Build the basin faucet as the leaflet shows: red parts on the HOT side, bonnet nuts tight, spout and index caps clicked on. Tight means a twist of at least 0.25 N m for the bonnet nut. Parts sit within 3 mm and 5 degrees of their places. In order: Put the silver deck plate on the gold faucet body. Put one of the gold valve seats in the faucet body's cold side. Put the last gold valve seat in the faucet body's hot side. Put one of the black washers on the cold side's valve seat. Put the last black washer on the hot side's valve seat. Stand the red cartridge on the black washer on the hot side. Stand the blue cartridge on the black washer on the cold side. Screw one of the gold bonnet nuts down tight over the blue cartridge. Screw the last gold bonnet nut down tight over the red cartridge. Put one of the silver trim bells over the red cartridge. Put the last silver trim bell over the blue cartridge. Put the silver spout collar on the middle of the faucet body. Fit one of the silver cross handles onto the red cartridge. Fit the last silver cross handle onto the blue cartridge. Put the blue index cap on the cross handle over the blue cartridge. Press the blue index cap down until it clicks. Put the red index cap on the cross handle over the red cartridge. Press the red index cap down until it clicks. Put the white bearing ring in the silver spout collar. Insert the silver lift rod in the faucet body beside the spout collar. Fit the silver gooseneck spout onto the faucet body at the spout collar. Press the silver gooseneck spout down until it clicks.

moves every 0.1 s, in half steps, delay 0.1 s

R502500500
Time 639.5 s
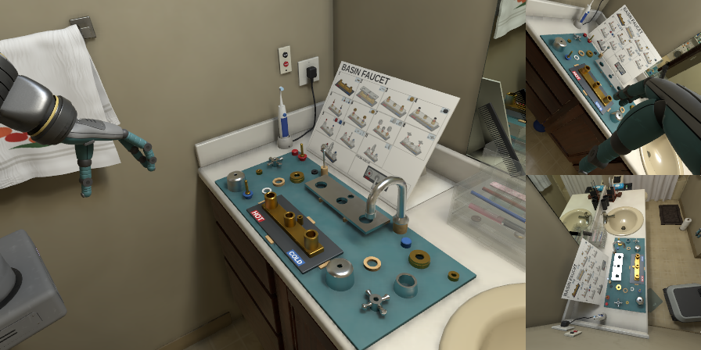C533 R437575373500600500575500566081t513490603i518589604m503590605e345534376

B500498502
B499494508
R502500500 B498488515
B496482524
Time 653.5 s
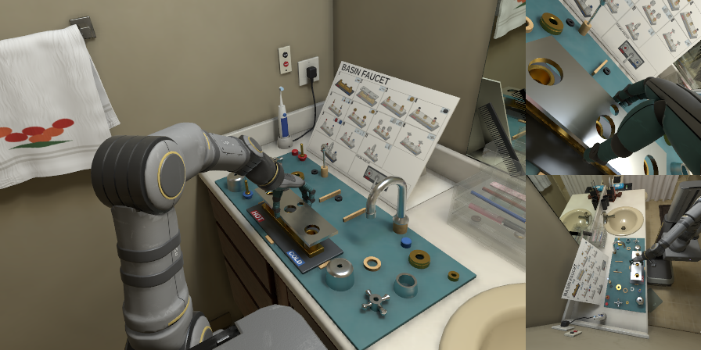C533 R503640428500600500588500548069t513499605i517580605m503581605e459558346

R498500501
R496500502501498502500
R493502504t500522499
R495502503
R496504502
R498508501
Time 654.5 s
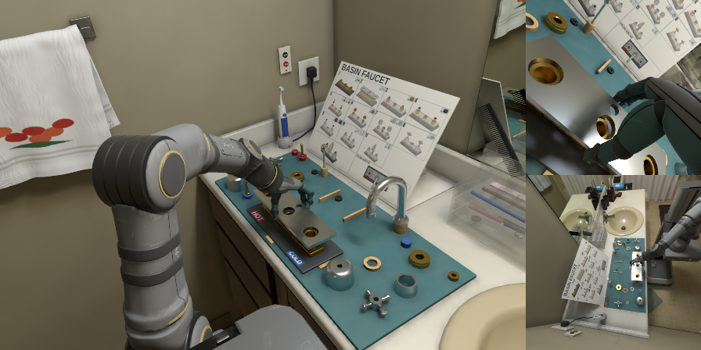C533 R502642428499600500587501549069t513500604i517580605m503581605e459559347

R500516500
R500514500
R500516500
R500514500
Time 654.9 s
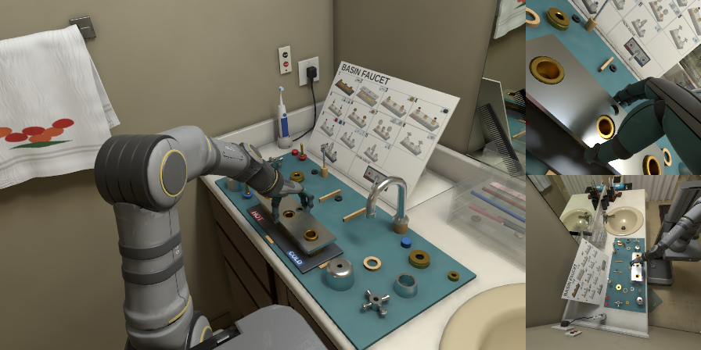C533 R502645428499600500587501549069t513500604i517580605m503581605e459559348

R500516500
R500514500
R500514500
R498514501
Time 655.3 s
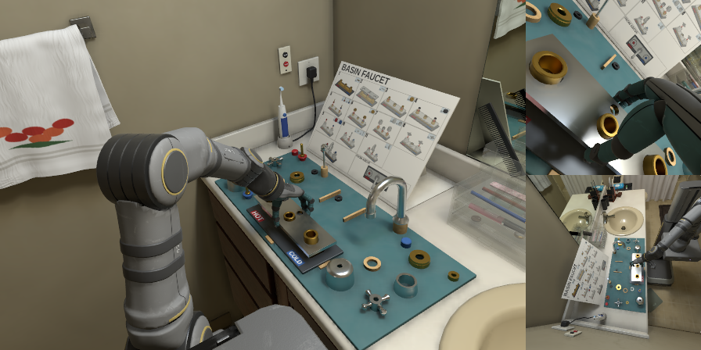C533 R502648428499600500587501549069t513500604i517580605m503581605e459559350

R498514501
R498510501
hold
R500502500
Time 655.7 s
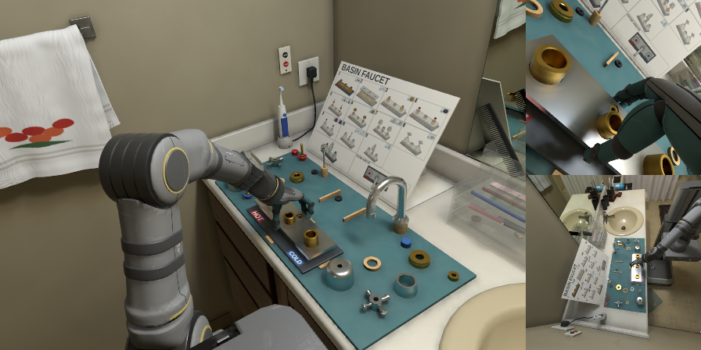C533 R502649428499600500587501549069t513500604i517580605m503581605e459560350

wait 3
R498500501t500521500i500486501
Rt500515501i501491501m500494500
Rt500505502i501497502m501499501
Rt500497501i502505500m502505501
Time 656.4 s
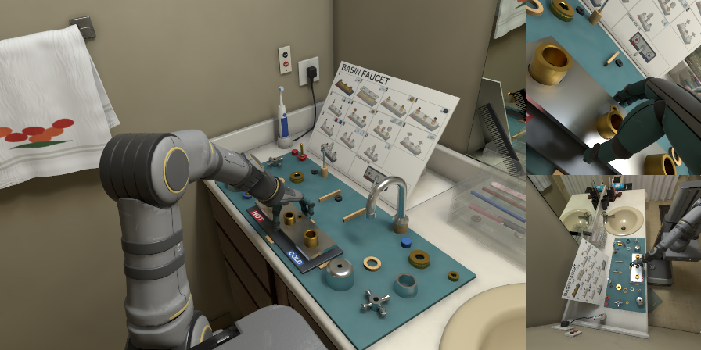C533 R502650428499600500587500549069t513499605i518581605m503581605e459560351

Rt500492499i502508499m502507500
Rt500491498m501507499
hold
R501500502t500497499
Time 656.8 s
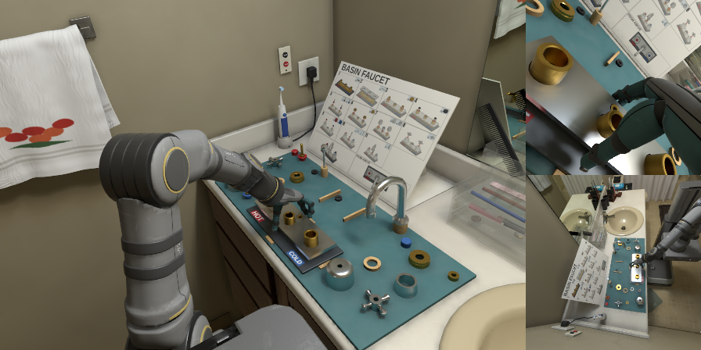C533 R502650428499600500587501549081t513491604i520588605m505589605e459560351

hold
R501490502t500504501i500496500m500495500
R500464500t500510501i500490500m500489500
R500436500t500515501i500490500m500487500
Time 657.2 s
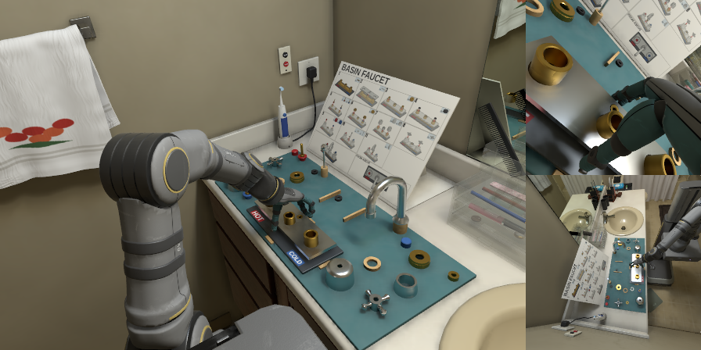C533 R502649428499600500587501549081t513492604i520584606m505587605e459560351

R500412500t500513500i500496499m500487500
R500398500t500511500i500509499m500488500
R500392500t500512500m500488501
R504388498t500512500m500488500
